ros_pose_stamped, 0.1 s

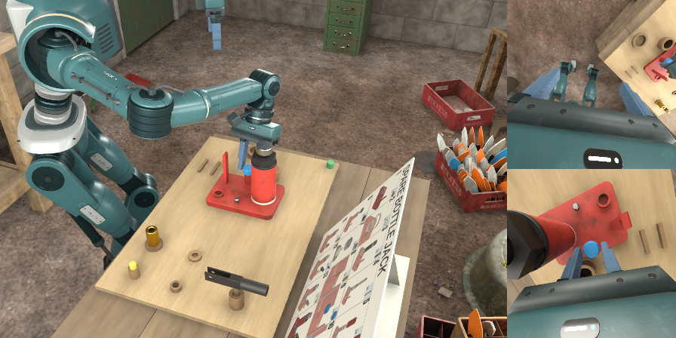R 456 -364 72, -20 -24 -95, -77 64 0, 35. L 413 -54 287, 0 0 -100, 0 -100 0, 110. Base. Camera 296 -1338 828, 14 78 -61, 99 -17 0
right_pose: {position: {x: 0.4564, y: -0.3644, z: 0.0725}, orientation: {x: 0.417, y: -0.895, z: 0.067, w: 0.143}}
right_gripper: {position: 0.0353}
left_pose: {position: {x: 0.4130, y: -0.0541, z: 0.2867}, orientation: {x: -1.000, y: 0.000, z: 0.000, w: 0.000}}
left_gripper: {position: 0.1100}
base: {forward: 0.0000, left: 0.0000, turn_left: 0.000}

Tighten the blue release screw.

right_pose: {position: {x: 0.4559, y: -0.3644, z: 0.0725}, orientation: {x: 0.422, y: -0.893, z: 0.068, w: 0.143}}
right_gripper: {position: 0.0413}
base: {forward: 0.0000, left: 0.0001, turn_left: 0.000}
